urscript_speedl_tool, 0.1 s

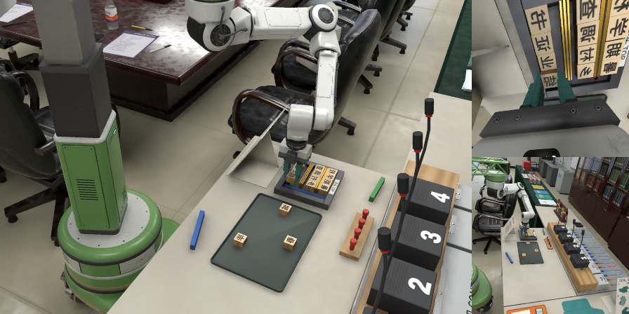R 211 992 1213, -1 100 0, 90 1 -43, 29. Base. Camera 1042, 2 61 80, 100 -3 0

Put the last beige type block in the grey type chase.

speedl(in_tool([0.008, 0.004, 0.022, 0.00, 0.00, 0.00]), a=5)
rq_move(203)
set_base([0.000, 0.000, 0.00])
